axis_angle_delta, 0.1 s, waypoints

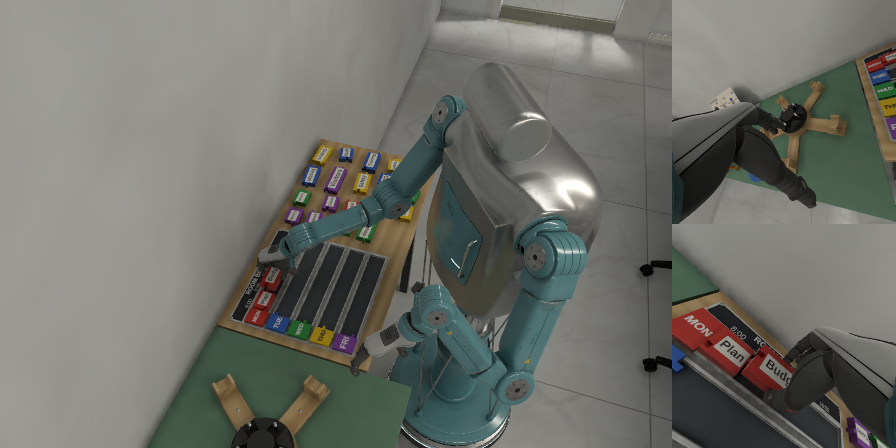R 565 -251 54, 0 0 -100, 81 -58 0, 29, tips 15 16 124, 15 76 125, 6 44 63. L 402 237 291, 0 0 -100, -100 0 0, 96, tips 15 12 123, 21 -106 124, 4 -106 125. Base. Camera 655 804 1450, -18 -64 -75, -96 29 -2

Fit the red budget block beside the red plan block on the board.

right position: 0.0 0.0 -0.9; rotation: 0.03 0.08 -1.00 0.5; gripper: 1.5; thumb: 0.1 1.6 -0.3; index: 0.2 -1.6 -0.3; middle: 0.0 0.0 0.0
left position: 0.0 0.0 0.0
base: 0.0 0.0 0.1
